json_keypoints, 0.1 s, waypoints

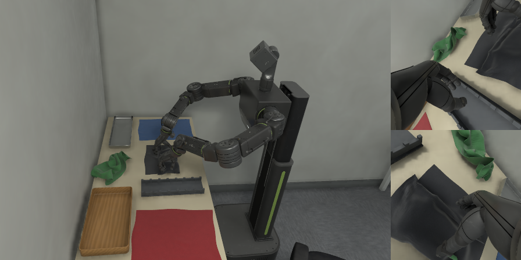R 544 -80 63, -36 0 -93, 93 0 -36, 81, tips 12 -10 103, 18 89 104, 3 90 105, -10 90 102, -23 88 86. L 537 115 108, -8 3 -100, -92 37 9, 24, tips 13 -21 104, 18 -58 105, 3 -57 105, -11 -58 102, -23 -59 92. Base. Camera 636 1297 1069, -16 -84 -52, -99 14 7
{"right": {"points": [586.7, -80.1, 175.3, 496.9, -80.2, 81.1, 590.9, -80.3, 45.3], "thumb": [12.2, -10.2, 102.8], "index": [18.0, 88.9, 104.3], "middle": [3.2, 89.7, 105.1], "ring": [-10.5, 90.3, 102.4], "little": [-23.3, 88.0, 85.7]}, "left": {"points": [547.0, 111.9, 227.3, 516.8, 123.7, 109.6, 557.8, 107.1, 105.8], "thumb": [12.8, -20.5, 104.3], "index": [17.5, -57.6, 105.5], "middle": [3.2, -57.5, 105.3], "ring": [-10.7, -58.1, 102.4], "little": [-23.0, -59.3, 91.9]}, "base": [0.0, 0.0, 0.000]}

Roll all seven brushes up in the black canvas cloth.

{"right": {"points": [587.0, -79.0, 150.5, 496.1, -79.2, 57.4, 589.6, -79.3, 20.5], "thumb": [12.3, -9.5, 103.6], "index": [18.0, 88.9, 104.4], "middle": [3.3, 88.9, 105.4], "ring": [-10.9, 89.6, 101.8], "little": [-23.2, 88.2, 85.8]}, "left": {"points": [548.0, 111.1, 226.8, 517.2, 122.7, 109.3, 558.6, 106.1, 105.3], "thumb": [12.7, -20.6, 104.3], "index": [17.6, -57.5, 105.5], "middle": [3.2, -57.3, 105.3], "ring": [-10.4, -58.4, 102.5], "little": [-23.6, -59.4, 92.0]}, "base": [-0.1, 0.7, 0.000]}
